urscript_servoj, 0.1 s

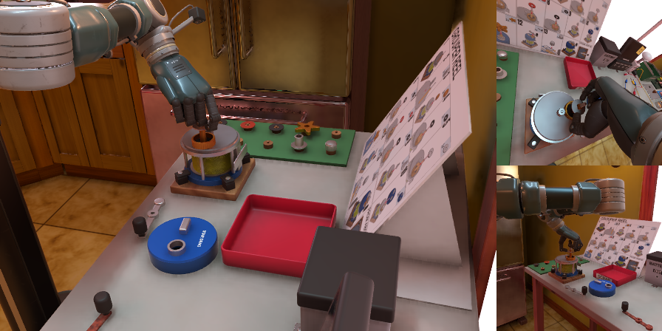R joints 94 43 -103 129 -124 103 -46, 462 -129 131, 7 5 -100, 68 -74 1, 17, tips 17 24 107, 17 68 108, 6 45 64, -10 43 56, -22 42 52. Torso joints 714. Base. Camera 641 -951 554, -10 85 -52, 99 8 -6
servoj([1.6455, 0.7507, -1.7954, 2.2484, -2.1667, 1.8001, -0.8064])
rq_move(209)
set_thumb([0.017, 0.024, 0.107])
set_index([0.017, 0.068, 0.108])
set_middle([0.006, 0.045, 0.064])
set_ring([-0.010, 0.043, 0.056])
set_little([-0.022, 0.042, 0.052])
set_torso([0.714])
set_base([0.000, 0.000, 0.0000])

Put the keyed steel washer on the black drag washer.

servoj([1.6354, 0.7493, -1.8033, 2.2472, -2.1796, 1.7952, -0.8002])
rq_move(249)
set_thumb([0.017, 0.027, 0.105])
set_index([0.018, 0.062, 0.106])
set_little([-0.021, 0.041, 0.052])
set_base([0.000, 0.000, 0.0001])
